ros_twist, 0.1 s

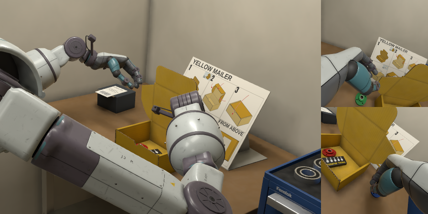R 771 -95 104, 6 6 -100, 94 35 8, 0, tips 21 49 153, 30 67 155, 6 69 154. L 853 311 199, 20 -80 -57, -97 -24 0, 22, tips 21 -37 153, 30 -79 154, 6 -79 154. Base. Camera -324 -1127 873, 63 68 -38, 75 -65 7

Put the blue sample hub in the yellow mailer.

right_twist: {linear: {x: 0.041, y: -0.103, z: -0.037}, angular: {x: -0.06, y: 0.11, z: -0.67}}
right_gripper: {position: 0.017}
right_thumb: {thumb_x: 0.000, thumb_y: -0.034, thumb_z: 0.000}
right_index: {index_x: 0.000, index_y: 0.036, index_z: 0.001}
right_middle: {middle_x: 0.000, middle_y: 0.032, middle_z: 0.000}
left_twist: {linear: {x: -0.001, y: 0.001, z: 0.004}, angular: {x: 0.00, y: 0.00, z: 0.00}}
left_gripper: {position: 0.022}
left_thumb: {thumb_x: 0.000, thumb_y: 0.000, thumb_z: 0.000}
left_index: {index_x: 0.000, index_y: 0.000, index_z: 0.000}
left_middle: {middle_x: 0.000, middle_y: 0.000, middle_z: 0.000}
cmd_vel: {linear: {x: 0.000, y: 0.000}, angular: {z: 0.00}}
